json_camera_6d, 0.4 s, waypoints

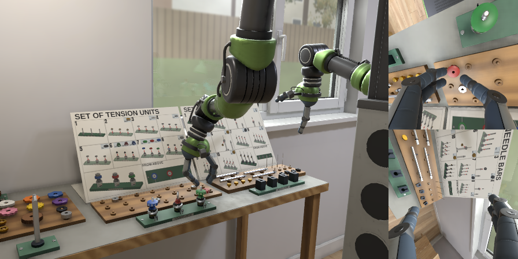R 355 -58 1241, -29 58 76, -39 -80 46, 126, tips 0 -75 146, 12 74 147, -12 74 147. L 28 166 1103, 21 95 25, -95 25 -16, 24, tips 0 21 145, 12 -20 146, -12 -20 147. Base. Camera 423, 2 -98 -19
{"right": {"position": [0.355, -0.058, 1.241], "rotation": [-0.874, 0.157, -0.459, -0.387, -0.797, 0.464], "gripper": 0.126, "thumb": [0.000, -0.075, 0.146], "index": [0.012, 0.074, 0.147], "middle": [-0.012, 0.074, 0.147]}, "left": {"position": [0.028, 0.166, 1.103], "rotation": [0.217, 0.204, -0.955, -0.954, 0.253, -0.163], "gripper": 0.024, "thumb": [0.000, 0.021, 0.145], "index": [0.012, -0.020, 0.146], "middle": [-0.012, -0.020, 0.147]}, "base": [0.000, 0.000, 0.000]}

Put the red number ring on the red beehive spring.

{"right": {"position": [0.355, -0.058, 1.242], "rotation": [-0.874, 0.156, -0.459, -0.386, -0.797, 0.464], "gripper": 0.126, "thumb": [0.000, -0.075, 0.146], "index": [0.012, 0.074, 0.147], "middle": [-0.012, 0.074, 0.147]}, "left": {"position": [0.031, 0.185, 1.108], "rotation": [0.217, 0.215, -0.952, -0.955, 0.249, -0.161], "gripper": 0.024, "thumb": [0.000, 0.022, 0.145], "index": [0.012, -0.020, 0.146], "middle": [-0.012, -0.020, 0.147]}, "base": [0.000, 0.000, 0.000]}
